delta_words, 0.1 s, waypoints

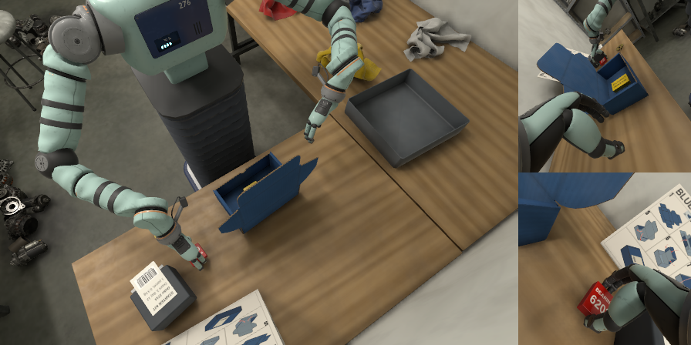R -231 833 165, 0 100 1, 64 1 -76, 44, tips 13 9 104, 18 65 105, 4 66 105. L 119 720 497, 0 100 -1, 56 1 83, 44, tips 13 -11 105, 18 -68 105, 3 -68 105. Base. Camera 1710, -6 89 45, 100 6 0

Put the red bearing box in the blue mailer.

R right 30 up 40 away 60 tipaway 0 close 14t501512499i500492499m500496499 L right 0 tipaway 0 open 1t500500500i500500500m500500500 B500500500
